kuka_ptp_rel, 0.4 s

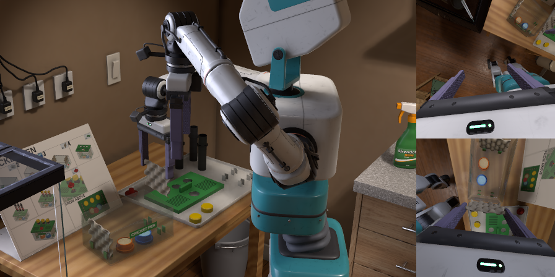R joints 87 49 -85 110 -91 94 13, 431 -209 214, 0 0 -100, 75 -67 0, 110. L joints 156 48 -110 109 140 -105 60, 301 220 500, 0 0 -100, 0 -100 0, 128. Torso joints 402. Base. Camera 135 1490 1063, 8 -91 -40, -100 -9 2

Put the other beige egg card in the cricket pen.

R: PTP_REL {A1 -0.94, A2 -2.34, A3 -0.55, A4 -1.94, A5 -1.16, A6 -0.87, A7 0.38}
R: GRIP(106.4)
L: PTP_REL {A1 -0.02, A2 0.06, A3 -0.02, A4 0.00, A5 -0.04, A6 -0.01, A7 -0.05}
